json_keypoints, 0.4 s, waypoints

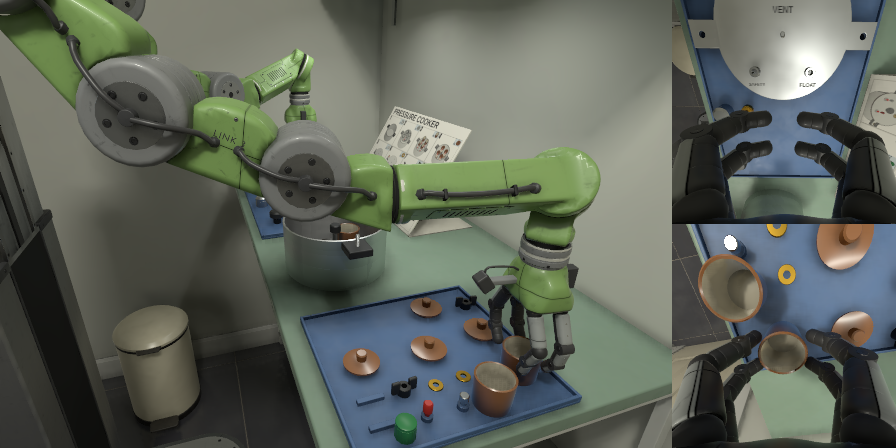R 626 -319 52, 0 0 -100, 15 99 0, 48, tips 19 -32 146, 18 32 147, -18 32 147, -18 -33 147. L 503 531 146, 0 0 -100, 100 -1 0, 24, tips 18 20 131, 18 -20 131, -18 -20 131, -18 20 131. Base. Camera 225 -689 465, 28 87 -41, 95 -31 -1
{"right": {"points": [625.7, -319.4, 171.7, 620.9, -352.8, 51.6, 630.9, -285.2, 51.8], "thumb": [18.6, -31.8, 146.3], "index": [18.4, 32.5, 146.7], "middle": [-18.4, 32.3, 146.6], "ring": [-18.4, -32.5, 146.6]}, "left": {"points": [503.3, 530.9, 265.7, 524.8, 530.5, 145.7, 480.9, 530.8, 145.8], "thumb": [18.4, 19.9, 130.7], "index": [18.4, -20.0, 130.7], "middle": [-18.4, -20.0, 130.8], "ring": [-18.4, 19.9, 130.5]}, "base": [0.0, 0.0, 0.000]}

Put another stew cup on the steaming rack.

{"right": {"points": [625.7, -319.5, 171.9, 623.3, -337.5, 51.9, 628.7, -300.7, 52.0], "thumb": [18.6, -17.0, 142.8], "index": [18.4, 10.7, 141.1], "middle": [-18.4, 11.0, 141.0], "ring": [-18.4, -11.4, 140.9]}, "left": {"points": [503.1, 530.7, 265.8, 524.8, 530.2, 145.8, 480.6, 530.5, 145.9], "thumb": [18.4, 20.0, 130.7], "index": [18.4, -20.8, 130.7], "middle": [-18.4, -20.8, 130.7], "ring": [-18.4, 20.0, 130.5]}, "base": [-0.2, 0.2, 0.000]}
